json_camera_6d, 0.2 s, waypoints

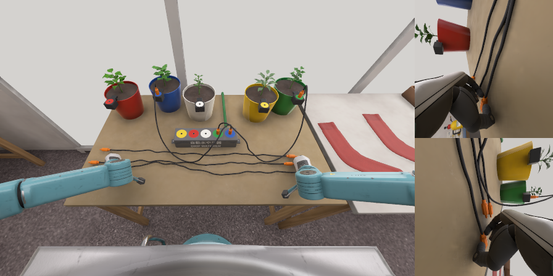R 402 138 632, 64 45 62, -1 -81 59, 10, tips 17 29 106, 18 65 107, 6 43 74. L -399 140 630, -62 60 51, 29 77 -56, 10, tips 17 -29 106, 17 -65 108, 6 -43 74. Base. Head 0 54. Camera 593, 0 -59 -81
{"right": {"position": [0.402, 0.138, 0.632], "rotation": [-0.765, 0.386, 0.515, -0.010, -0.807, 0.590], "gripper": 0.010, "thumb": [0.017, 0.029, 0.106], "index": [0.018, 0.065, 0.107], "middle": [0.006, 0.043, 0.074]}, "left": {"position": [-0.399, 0.140, 0.630], "rotation": [0.731, 0.200, 0.652, 0.290, 0.774, -0.562], "gripper": 0.010, "thumb": [0.017, -0.029, 0.106], "index": [0.017, -0.065, 0.108], "middle": [0.006, -0.043, 0.074]}, "base": [0.000, 0.000, 0.000], "head": [0.000, 0.941]}

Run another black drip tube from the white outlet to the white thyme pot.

{"right": {"position": [0.402, 0.139, 0.633], "rotation": [-0.766, 0.387, 0.514, -0.011, -0.806, 0.591], "gripper": 0.010, "thumb": [0.018, 0.029, 0.106], "index": [0.017, 0.065, 0.108], "middle": [0.006, 0.043, 0.075]}, "left": {"position": [-0.399, 0.141, 0.630], "rotation": [0.732, 0.201, 0.651, 0.289, 0.774, -0.564], "gripper": 0.010, "thumb": [0.017, -0.029, 0.106], "index": [0.018, -0.066, 0.108], "middle": [0.006, -0.043, 0.075]}, "base": [0.000, 0.000, 0.000], "head": [0.000, 0.941]}
